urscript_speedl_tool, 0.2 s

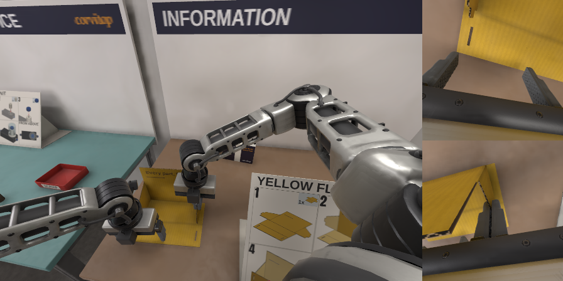R -43 446 293, 0 100 3, 100 0 -10, 1. L -194 479 215, 1 100 9, 100 -1 0, 101. Base. Camera 517, 0 56 83, 100 0 0

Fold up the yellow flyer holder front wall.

speedl(in_tool([0.000, 0.000, 0.000, 0.00, 0.00, 0.00]), a=5) # right
rq_move(255) # right
speedl(in_tool([-0.076, 0.109, 0.049, 0.09, -0.31, 0.27]), a=5) # left
rq_move(5) # left
set_base([0.000, 0.000, 0.00])
